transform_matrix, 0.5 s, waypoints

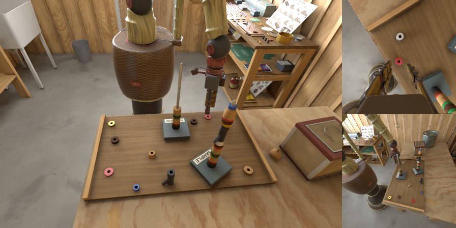R 370 413 80, 1 6 -100, 99 -17 0, 46. Camera 1018 332 622, -72 -10 -69, -18 98 4
matrix: 0.169 0.986 0.008 0.370 0.984 -0.169 0.061 0.413 0.061 -0.002 -0.998 0.080; gripper: 0.046

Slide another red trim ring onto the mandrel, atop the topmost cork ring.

matrix: 0.170 0.985 0.007 0.371 0.983 -0.170 0.064 0.420 0.065 -0.004 -0.998 0.037
